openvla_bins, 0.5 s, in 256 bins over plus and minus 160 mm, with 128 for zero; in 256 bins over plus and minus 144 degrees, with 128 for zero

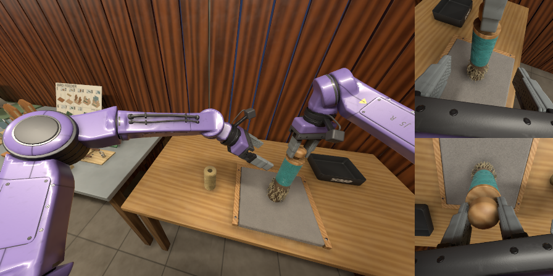R 302 48 460, 0 79 61, -100 2 -3, 40. L 185 54 465, 84 44 31, -3 60 -80, 94. Base. Camera 624, 0 -79 -61

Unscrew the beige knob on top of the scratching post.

129 128 128 128 86 96 83 128 128 128 128 128 128 255 128 128 128
